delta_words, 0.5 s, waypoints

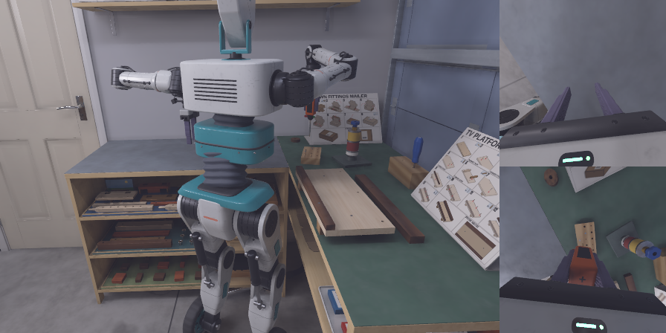R 293 291 1514, -1 100 -1, 87 0 -50, 42. L -304 445 1535, 0 100 0, 23 0 97, 60. Base. Camera 542, -1 36 93, 100 2 0

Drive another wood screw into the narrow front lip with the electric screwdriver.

R right 19 down 44 away 20 close 10 L right 0
